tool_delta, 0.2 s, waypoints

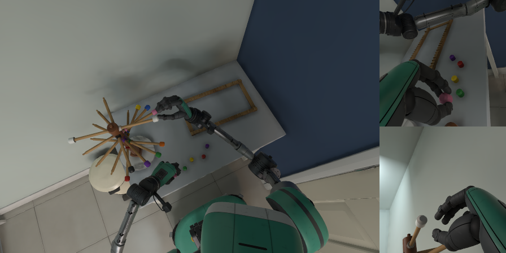R -115 742 321, -87 -29 -41, 2 -83 56, 14, tips 15 32 125, 24 61 125, 6 61 125, -10 40 67, -22 39 59. L -77 962 127, 18 98 5, -56 15 -81, 12, tips 15 -33 124, 24 -59 125, 6 -62 125, -10 -43 56, -22 -42 51. Base. Camera 1079, -1 94 34, 100 1 0

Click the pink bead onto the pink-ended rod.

R491493524504500503499t500500500i500501500m500500500r500500500l500500500 L482534462508506498488t501494498i499504499m500503499r500500500l501501501 B500500500
